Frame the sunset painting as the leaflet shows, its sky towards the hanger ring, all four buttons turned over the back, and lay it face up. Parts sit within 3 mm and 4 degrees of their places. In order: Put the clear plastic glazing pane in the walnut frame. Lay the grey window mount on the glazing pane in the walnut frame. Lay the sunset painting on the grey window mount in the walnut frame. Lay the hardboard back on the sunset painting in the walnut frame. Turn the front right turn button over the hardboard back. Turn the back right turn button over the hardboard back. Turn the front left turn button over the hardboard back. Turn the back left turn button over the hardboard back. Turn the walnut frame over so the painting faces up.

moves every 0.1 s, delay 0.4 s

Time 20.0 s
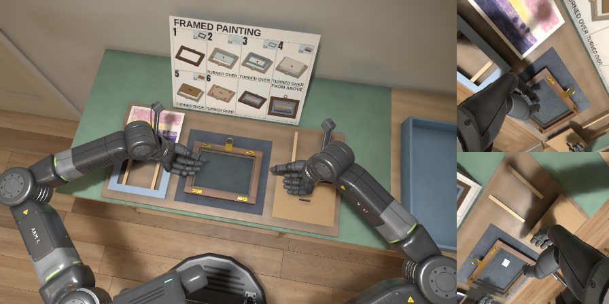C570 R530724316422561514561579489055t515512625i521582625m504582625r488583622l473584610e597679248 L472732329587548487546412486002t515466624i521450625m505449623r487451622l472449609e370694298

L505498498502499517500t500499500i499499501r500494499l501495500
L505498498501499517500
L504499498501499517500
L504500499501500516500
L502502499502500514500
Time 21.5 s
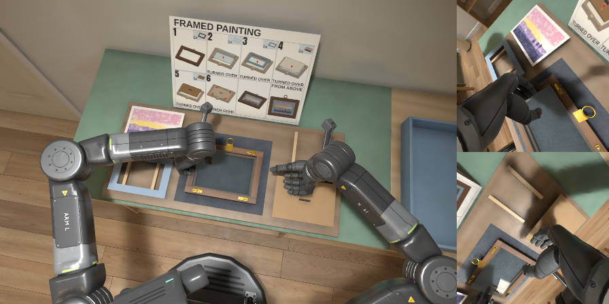C570 R531724316422561514560579489055t515512625i521582625m504582625r488583622l473584610e597679248 L472736329537593494591463484032t515476624i521430625m504430625r487429621l473428609e403677310

hold
R499499499 L499499499
hold
hold
R493499499 L496495499t500506500i500494500m500494500r500494500l500494500e496494498
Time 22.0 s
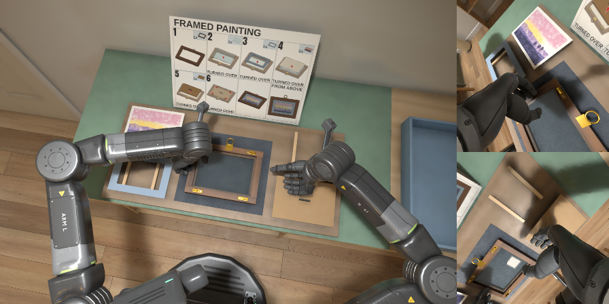C570 R531724316422561514560579489055t515512625i521582625m504582625r488583622l473584610e597679248 L470736330537593494591463484032t515476624i521430625m504430625r487429621l473428609e401677309

R485499500 L491491499t500512500i500488500m500488500r500488500l500488500e492489496
R470499501501499501500 L482486499500500499500e484485493
R457500502502499502500 L473484498499500498500i500494500e473487490
R446501503502499502500 L463485498e465493488
R440501503502499503500 L456489497500500498500e458499485
R436501503502499503500 L452494497500500497500e452504481
R436501503503499503500 L450497497499500497500e452506478
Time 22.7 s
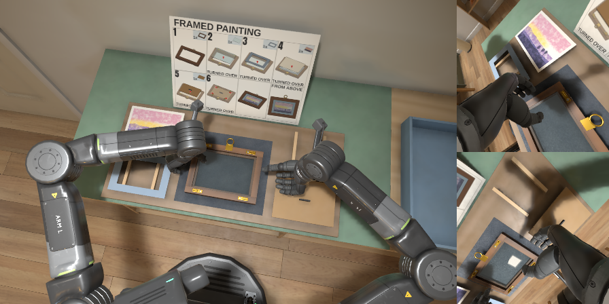C570 R523724316422561513560580490055t515512625i521582625m504582625r488583622l473584610e596678251 L465733330537593494591462484053t515487624i521419625m504419625r487419621l473416610e397673308

R436500504503500503500 L450498497499500498500
R438502503503500503500 L451500497499500498500
R438501503503499503500 L452502497500500498500
R439501503503499503500e456496528 L453504497500500498500
R444500502502499503500e458495523 L458507497499500498500
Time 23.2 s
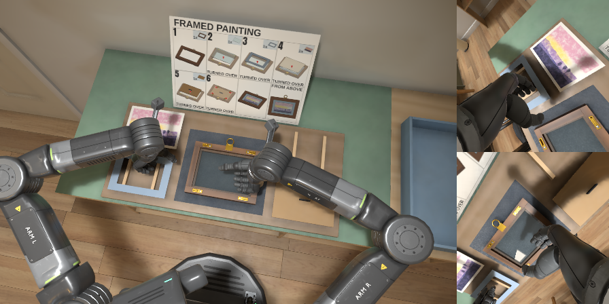C570 R492725318419556514556582494055t515512625i521582625m504582625r488583622l473584610e582676267 L443729328542590493589457485056t515488624i521418625m504418625r487418621l473416609e376673299

R453500502502499503500 L464509497
R467500501 L476508498500500499500
R480500501501500502500 L486505498
R492499500 L495502499500500500500
R498499499
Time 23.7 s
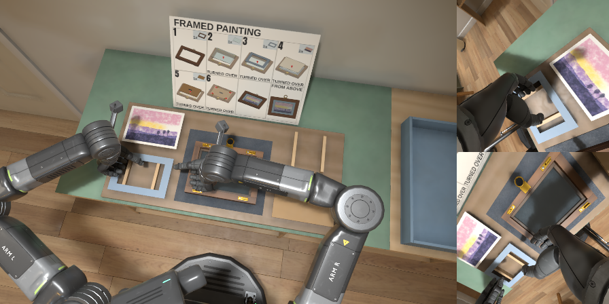C570 R461726319416552515552585498055t515512625i521582625m504582625r488583622l473584610e561674282 L419731327546588492587453485056t515488624i521418625m504418625r487418621l473416609e356679284

hold
hold
R501499499
hold
hold
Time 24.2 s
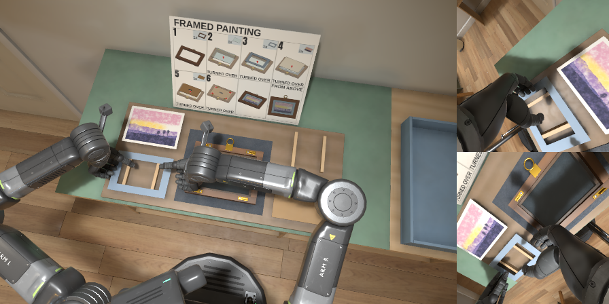C570 R453726320415550516551586499055t515512625i521582625m504582625r488583622l473584610e553674285 L414734326547588492587453485056t515489624i521418625m504418625r487418621l473416609e351682279

R502499499
L501498499
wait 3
Rt500505500i500495500m500495500r500495500l500496500 L501501499
L501504499
Ri500495500m500495500r500495500 L501506499
Rt500504500i500495500m500495500r500495500l500497500 L501506499
Rt500504500i500495500m500495500r500495500l500497500 L500506499
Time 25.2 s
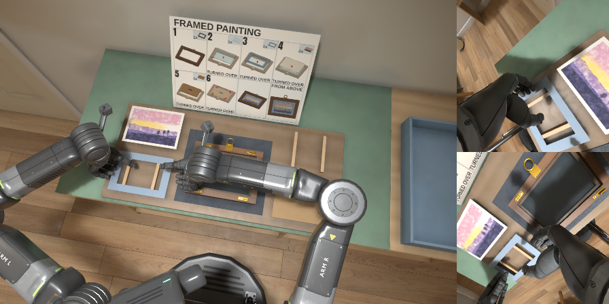C570 R453726320415550516551586499055t515512625i521582625m504582625r488583622l473584610e553674285 L414734327547588492587453485056t515488624i521418625m504418625r487418621l473416609e351682279

R500499499t500504500i500495500m500495500r500495500l500497500 L500505499
R497501500t500504500i500495500m500495500r500495500l500497500 L500504499
R494504500t500505500i500496500m500495500r500495500l500497500 L500504499
R490506501t500505500i500496500m500495500r500495500l500496500 L500503499
R488508501501500500500t500505500i500496500m500495500r500495500l500496500 L500502499
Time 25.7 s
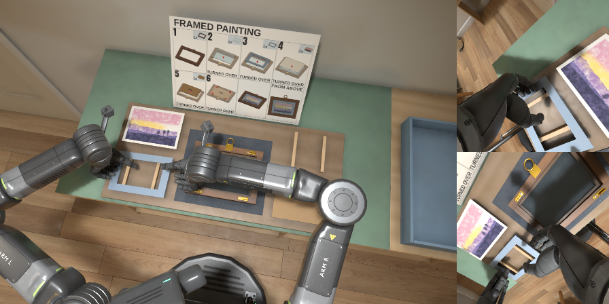C570 R453726320415550516551586499040t515518625i521574625m504574625r488575622l473579610e553674285 L414737327547588492587453485055t515488624i521418625m504418625r487418621l473416609e351683279

R487508502t500505500i500496500m500495500r500495500l500496500
R487508502t500505500i500496500m500495500r500495500l500496500 L501501499i500498500
R490506501t500505500i500495500m500495500r500495500l500495500
R493504500t500505500i500495500m500495500r500495500l500495500 Li501497500
Rt500505500i500495500m500495500r500495500l500495500 Li501496500
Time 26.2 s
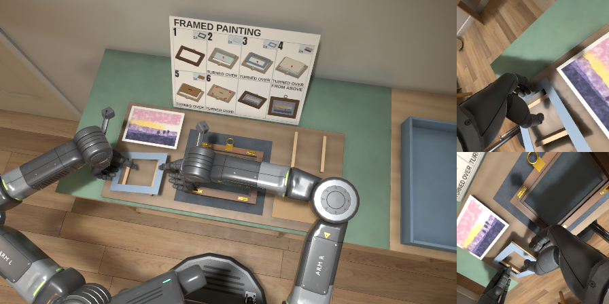C570 R449729321415550516551586500027t515525625i521567625m504567625r488567622l472573610e549676287 L413739327546588492587453485055t515489624i521420625m504418625r487418621l473416609e351684279

Rt500505500i500495500m500495500r500495500l500494500
R501499499t500505500i500495500m500495500r500494500l500494500 Li501496501
Rt500506500i500495500m500495500r500494500l500494500 Li500496501m500500501
Rt500506500i500495500m500495500r500495500l500494500
Rt500506500i500495500m500496500l500494500 L501500499i500495500
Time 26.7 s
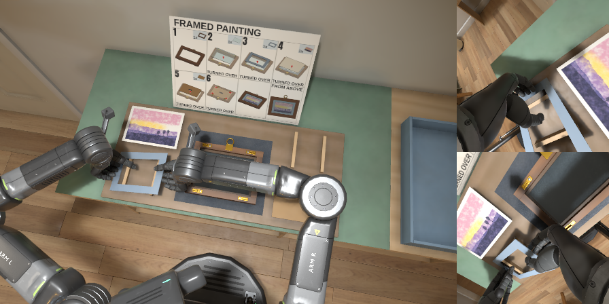C570 R444732322415550516551586500012t515532625i521560625m504559625r488559622l472566610e545677288 L413739327546588492587453485055t515489624i521420625m504418625r487418621l473416609e351684279

R501496499t500508497i500497499m500499499r500496500l500492500 L500498499
R501492499t502518492i499492496m500497497 L498493500
R502485499t503528485i499487492m500494495 L494484500
R504479499t503528485i499485492m501493495r501495498 L491476501i500502500
R511475499i499483492m501492496r501494497l501499499e502494498 L493472501500500499500i500503500e497491494
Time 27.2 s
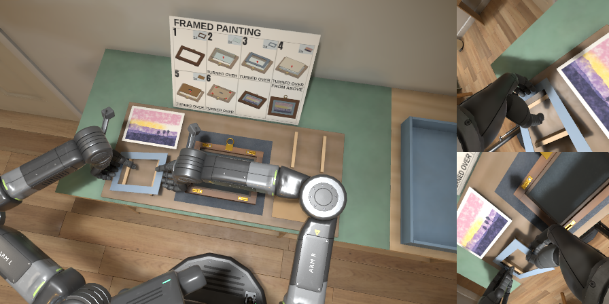C570 R444732322415550516551586500000t515538625i521553626m504552626r488552622l472557610e545677288 L413739327546588492587453485055t515489624i521419626m504418626r487418621l473416609e351684279

R518475499t502525488e513488493 L498472502500500497500
R529479499i499482492 L509478502499501495500
R537484500m500493497r500498499 L519486501498501493500
R544488500500499501500 L527492501498500492500
R548493500 L531496501499500491500
